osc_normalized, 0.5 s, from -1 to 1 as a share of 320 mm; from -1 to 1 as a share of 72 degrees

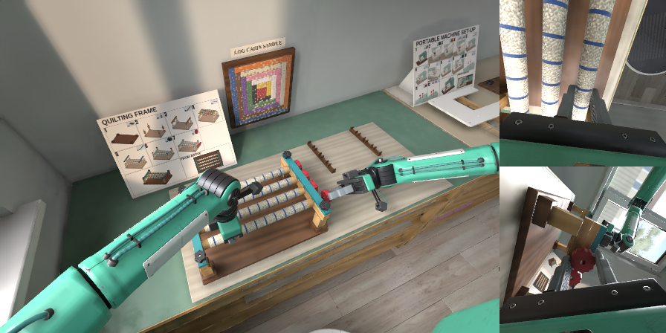R 453 -312 116, 33 94 -1, -54 20 82, 38. L 561 -15 118, -1 0 -100, -94 34 1, 24. Base. Camera 296 112 709, 52 -42 -75, -67 -74 -5

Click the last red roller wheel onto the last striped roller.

[0.007, 0.021, -0.004, 0.001, 0.001, -0.007, 0.49, 0.000, 0.000, 0.000, 0.000, 0.000, 0.000, 1.00, 0.000, 0.000, 0.000]
